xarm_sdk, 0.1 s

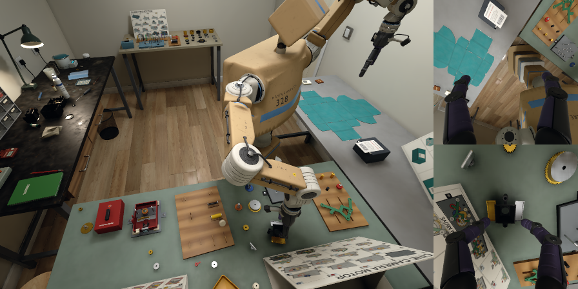R 358 -381 77, 0 -1 -100, -56 83 0, 56, tips 0 -36 146, 0 36 146. L 298 282 478, 0 0 -100, 0 -100 0, 126, tips 0 75 146, 0 -74 147. Base. Camera 409 -803 888, -48 51 -71, 73 68 -1
right.set_servo_cartesian([357.6, -380.7, 76.9, -179.7, -0.3, -146.0])
right.set_gripper_position(374)
right.move_thumb(0.0, -36.3, 145.7)
right.move_index(0.0, 35.9, 146.2)
left.set_servo_cartesian([297.9, 281.9, 478.1, 179.9, 0.1, 0.0])
left.set_gripper_position(850)
left.move_thumb(0.0, 74.6, 146.0)
left.move_index(0.0, -74.1, 146.5)
base.move(0.0, 0.0, 0.0)

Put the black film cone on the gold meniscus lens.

right.set_servo_cartesian([358.2, -382.4, 54.2, -179.6, 0.0, -143.9])
right.set_gripper_position(378)
right.move_thumb(0.0, -36.5, 145.8)
right.move_index(0.0, 36.2, 146.3)
left.set_servo_cartesian([298.6, 281.8, 477.9, 180.0, 0.1, 0.0])
base.move(0.0, 0.1, 0.0)
